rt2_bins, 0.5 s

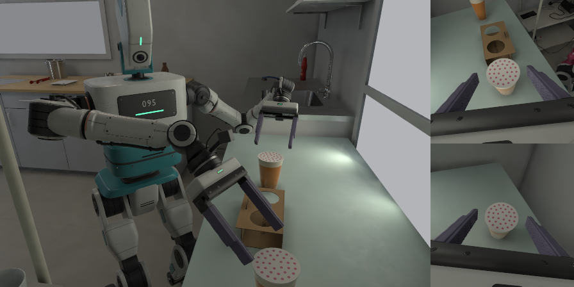R 737 -21 165, 73 23 -64, 30 -95 0, 108. L 378 360 164, 45 -62 -64, -81 -59 0, 108. Base. Camera 1065 -347 545, -77 52 -37, 56 83 -1

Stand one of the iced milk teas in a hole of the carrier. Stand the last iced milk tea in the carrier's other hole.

0 153 135 92 128 129 128 57 143 106 92 128 128 128 54 128 128 128
